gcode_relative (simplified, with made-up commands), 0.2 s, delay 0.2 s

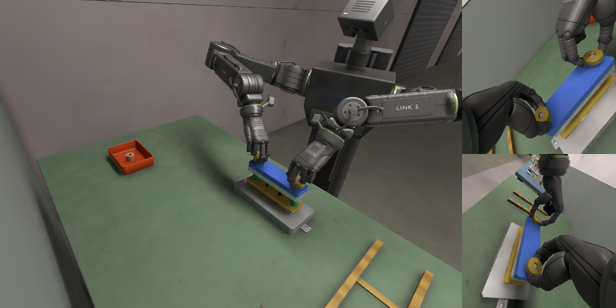R 500 -146 981, 0 -1 -100, 65 76 0, 23, tips 13 22 104, 21 59 106, 5 56 105, -8 34 54, -18 33 49. L 542 -10 981, 0 0 -100, -88 47 0, 24, tips 14 -19 104, 20 -55 105, 6 -55 105, -8 -34 54, -18 -33 49. Camera 1062 68 1368, -74 -40 -54, -51 86 7

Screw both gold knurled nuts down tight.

T1 G91 G1 X-0.3 Y0.4 Z0.5 A-0.3 B-0.2 C-13.4 S6.1
T1 M100 (index) 0.0 -1.4 -1.3
T1 M100 (middle) -0.2 -1.1 -0.7
T1 M100 (ring) 0.0 0.0 -1.4
T1 M100 (little) -0.3 0.0 -0.9
T2 G91 G1 X0.5 Y1.2 Z0.3 A-0.2 B-0.3 C-13.2 S7.9
T2 M100 (thumb) -2.4 6.1 4.0
T2 M100 (index) -0.2 -1.6 1.9
T2 M100 (middle) 0.2 -1.8 1.7
T2 M100 (ring) 0.0 0.0 -1.5
T2 M100 (little) 0.1 0.0 -1.2
